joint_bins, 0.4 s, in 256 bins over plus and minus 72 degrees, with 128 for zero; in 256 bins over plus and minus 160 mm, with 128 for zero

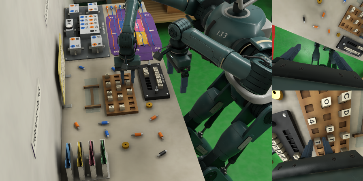R joints 110 30 -120 101 -75 69 -16, 455 -125 37, 0 -1 -100, 98 -18 0, 32. L joints 129 49 -101 115 -59 97 -115, 360 188 239, 0 0 -100, 0 -100 0, 110. Torso joints 289. Base. Camera 830 1209 1083, -23 -75 -62, -95 31 -2

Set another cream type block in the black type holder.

128 128 128 128 128 128 128 0 128 128 128 128 128 128 128 255 128 128 128 128
